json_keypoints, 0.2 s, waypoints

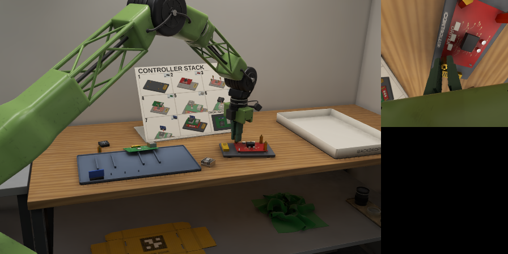R 1027 -152 850, -1 1 -100, -36 -93 -1, 12. Base. Camera -244 -797 1402, 78 52 -33, 56 -83 2
{"arm": {"points": [1027.5, -153.5, 970.0, 1032.7, -137.2, 850.1, 1021.0, -167.5, 849.9]}, "base": [0.0, 0.0, 0.000]}

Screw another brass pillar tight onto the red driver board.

{"arm": {"points": [1027.5, -153.7, 965.4, 1031.7, -140.1, 845.5, 1022.1, -165.0, 845.3]}, "base": [0.0, 0.1, 0.000]}
